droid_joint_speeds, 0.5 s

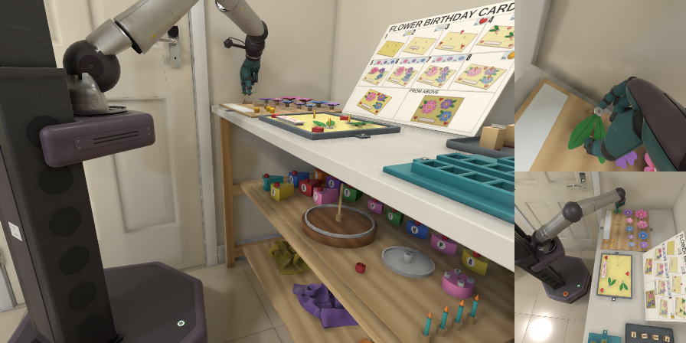R joints 34 52 47 66 -10 51 -51, 682 -13 836, -3 -4 -100, 66 75 -5, 32, tips 15 14 124, 15 79 126, 7 44 71, -10 41 63, -21 39 57. Torso joints 505. Base. Camera -352 -697 901, 81 50 -31, 52 -85 0

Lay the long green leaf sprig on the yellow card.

[0.12, -0.51, -0.38, 0.60, 0.09, -0.55, 0.84, 0.82, 0.000, 0.000, 0.000, 0.000, 0.000, 0.000, 0.000, 0.000, 0.000, 0.000, 0.000, 0.000, 0.000, 0.000, 0.000, 0.000, 0.000, 0.000, 0.000]
